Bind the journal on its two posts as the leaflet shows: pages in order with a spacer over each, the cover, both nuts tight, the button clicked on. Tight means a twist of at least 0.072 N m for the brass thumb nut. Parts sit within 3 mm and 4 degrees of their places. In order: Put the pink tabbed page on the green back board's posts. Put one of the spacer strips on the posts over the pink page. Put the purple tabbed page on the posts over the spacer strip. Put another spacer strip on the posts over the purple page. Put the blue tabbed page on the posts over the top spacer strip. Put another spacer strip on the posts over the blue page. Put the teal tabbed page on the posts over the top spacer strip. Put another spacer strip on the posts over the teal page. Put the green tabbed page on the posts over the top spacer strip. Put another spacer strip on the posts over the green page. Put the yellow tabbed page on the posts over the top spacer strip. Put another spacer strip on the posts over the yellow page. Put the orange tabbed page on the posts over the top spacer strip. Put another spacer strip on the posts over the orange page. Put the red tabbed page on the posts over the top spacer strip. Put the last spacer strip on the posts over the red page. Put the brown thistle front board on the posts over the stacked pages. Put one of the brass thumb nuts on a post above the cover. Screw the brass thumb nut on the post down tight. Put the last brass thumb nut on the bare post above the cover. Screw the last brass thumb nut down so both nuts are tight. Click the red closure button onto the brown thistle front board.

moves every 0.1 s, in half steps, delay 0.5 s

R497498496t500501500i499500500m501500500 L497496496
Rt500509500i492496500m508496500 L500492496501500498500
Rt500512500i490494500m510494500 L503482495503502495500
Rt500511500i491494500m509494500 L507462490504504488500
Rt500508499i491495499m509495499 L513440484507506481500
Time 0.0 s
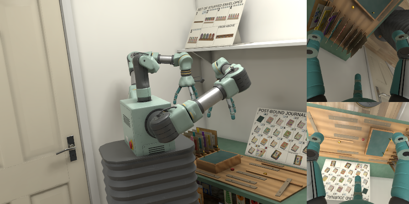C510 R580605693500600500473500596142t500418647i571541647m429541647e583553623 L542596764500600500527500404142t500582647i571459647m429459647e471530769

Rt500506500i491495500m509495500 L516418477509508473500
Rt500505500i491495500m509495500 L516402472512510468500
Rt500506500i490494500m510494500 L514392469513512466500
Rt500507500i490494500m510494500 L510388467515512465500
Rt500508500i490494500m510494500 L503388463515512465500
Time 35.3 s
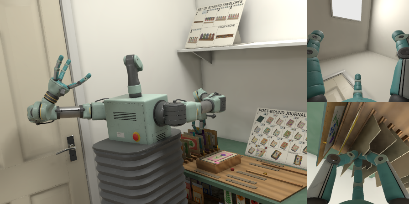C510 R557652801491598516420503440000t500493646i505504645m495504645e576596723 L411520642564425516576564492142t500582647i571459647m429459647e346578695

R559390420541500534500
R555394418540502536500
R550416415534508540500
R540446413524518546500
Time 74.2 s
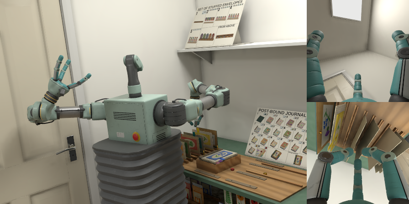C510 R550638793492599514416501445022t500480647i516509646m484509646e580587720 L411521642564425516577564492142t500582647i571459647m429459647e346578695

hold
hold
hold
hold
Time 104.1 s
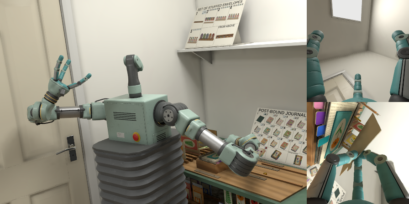C510 R578653722457524587486403520000t500492646i505504646m495503645e579637605 L412521641564425516576564492142t500582647i571459647m429459647e346578695

R500514500
R499514502
R499514502
R499516502
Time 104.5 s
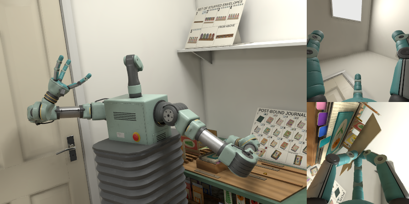C510 R578653722457524587485403519000t500492646i505504646m495503645e578638605 L412521641564425516576564492142t500582647i571459647m429459647e346578695

R499520502
R499524502
R498522504
R498514504
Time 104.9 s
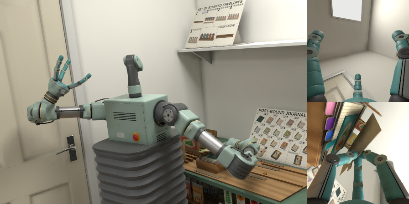C510 R578657722458523588484403517000t500492646i505504646m495503645e576640605 L412521641564425516576564492142t500582647i571459647m429459647e346578695

R499506502
hold
hold
hold
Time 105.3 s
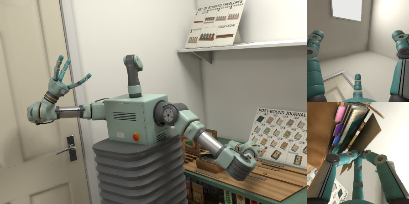C510 R578661722458523588484403517000t500492646i505504646m495503645e575642606 L412521641564425516576564492142t500582647i571459647m429459647e346578695

Rt500517490i480488484m520488485
Rt500506497i493496496m507496496
Rt500499500i501500500m499500500
Rt500498500i502501500m498501500
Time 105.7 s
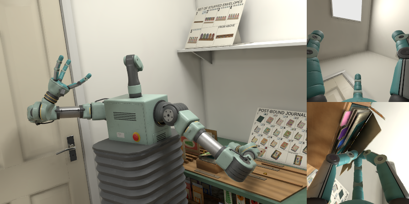C510 R578662722458523588484403517000t500492646i505504646m495503645e574643606 L412521641564425516576564492142t500582647i571459647m429459647e346578695

Rt500497499i502501499m497501499
Rt500497499i503502499m497502499
Rt500495500i505502500m495502501
Ri505502501m495502502
hold
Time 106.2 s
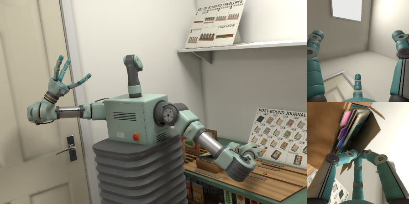C510 R578662722458523588484403518001t500490647i507505647m494504646e574643606 L412521641564425516576564492142t500582647i571459647m429459647e346578695

hold
R501498498m499501500
R506498492
R513498484
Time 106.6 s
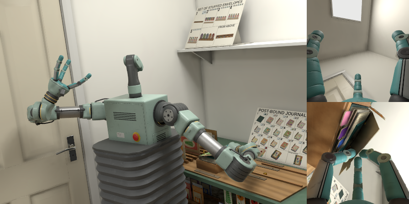C510 R578662722458523588484403517010t500485646i510507646m490506645e574643606 L412521641564425516576564492142t500582647i571459647m429459647e346578695

R519498476
R521496472501498498500
R519490476498494495500
R515480483496488487500t500501500
R515474497492476476500
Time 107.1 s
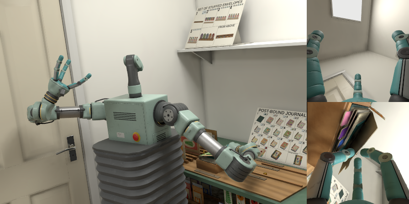C510 R578662721458523588484403518014t500484646i513507647m487507647e574642606 L412521641564425516576564492142t500582647i571459647m429459647e346578695

R521474506490464463500t500496500i505503500m496503500e563452539
R537488516486454452500t500490500i510506500m491505500e573460568
R550502521482448446500i509505500m491505500e575464587
R565516526482448444500
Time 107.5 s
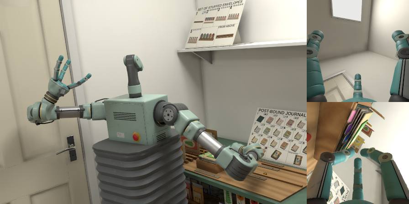C510 R582662716458523588483403517015t500484646i513507647m487508646e574640603 L412521641564425516576564492142t500582647i571459647m429459647e346578695

R573520528482448444500
R580522532482446444500
R586522535481444441500
R589524536480442438500
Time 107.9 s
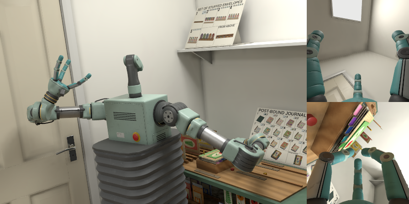C510 R585659716448537577461409517022t500480646i516510646m484510646e584632609 L412520641564425516576564492142t500582647i571459647m429459647e346578695

R589524536481440436500
R589526536481440436500
R587526535481440436500
R586526535481440436500
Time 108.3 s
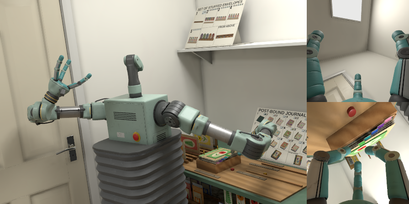C510 R597663720444563554429430508035t500474646i522513647m478513646e596627627 L412521641564425516576564492142t500582647i571459647m429459647e346578695

R582526533483442437500
R572524530483448444500
R557520525487458455500
R538518517491470469500
